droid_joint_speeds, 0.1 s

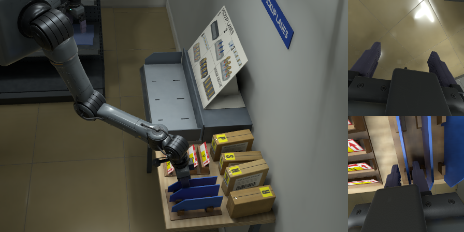R joints 11 5 75 84 8 -81 -45, 231 -686 82, 18 -14 -97, -63 -78 0, 26. L joints 22 0 18 79 -35 -102 18, 537 315 154, 0 0 -100, 0 -100 0, 94. Torso joints 637. Base. Camera -573 -1225 1397, 56 43 -71, 66 -75 7

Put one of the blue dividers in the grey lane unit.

[0.02, 0.00, 0.04, -0.18, -0.03, 0.17, -0.01, 0.72, 0.00, 0.00, 0.00, 0.00, 0.00, 0.00, 0.00, 0.00, 0.000, 0.000, 0.000, 0.00]
